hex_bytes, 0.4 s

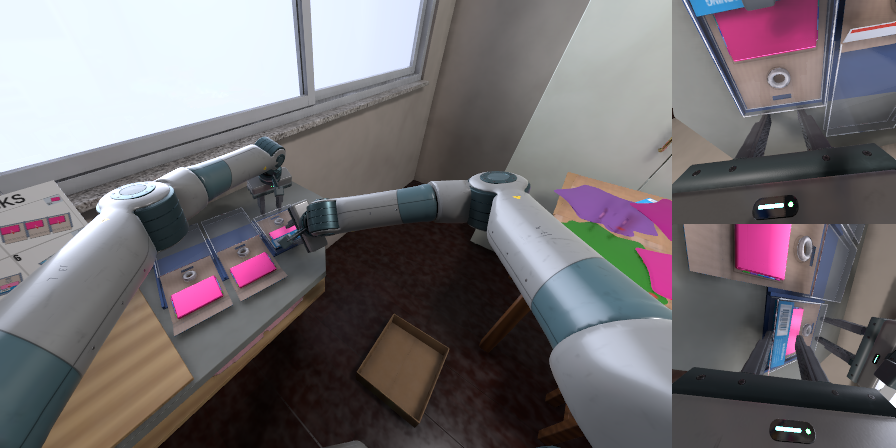R -132 521 559, -41 71 57, -42 -70 57, 43. L -232 531 699, -20 94 28, -81 0 -58, 49. Base. Head -9 40. Camera 558, 0 65 76, 100 0 0

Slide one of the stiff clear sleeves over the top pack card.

7F88B8651800800800AAA8057FB8058008008009D3800800800800800
